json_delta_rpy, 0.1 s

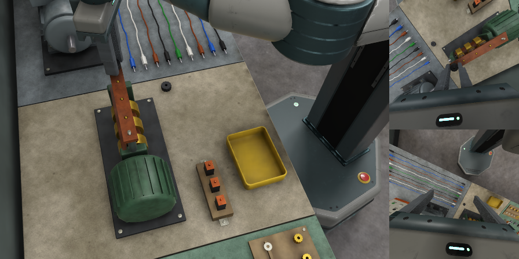R 323 -301 399, 0 0 -100, 0 100 0, 128. L 669 -135 193, 0 0 -100, 63 78 0, 25. Camera 809 380 763, -29 -45 -85, -85 52 2

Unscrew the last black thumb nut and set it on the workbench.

{"left": {"rotation": {"roll": 0.0, "pitch": 0.0, "yaw": 10.6}, "grip": 0.00}}
